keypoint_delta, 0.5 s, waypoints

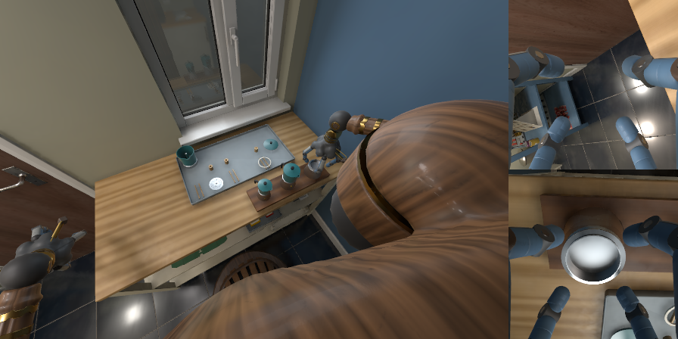R 343 742 537, 0 100 0, -96 0 27, 91, tips 0 -55 179, 55 0 179, 0 55 179, -55 0 179. L -760 703 115, -63 70 32, 67 29 68, 90, tips 0 55 179, 54 0 179, 0 -55 179, -54 0 179. Base. Head -29 57. Camera 858, 0 83 55, 100 0 0

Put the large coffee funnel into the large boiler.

R500484500495500502503500499t500503500i497500500m500497500r503500500 L500500500503502504497499498i500500500m500500500r500500500 B500500500
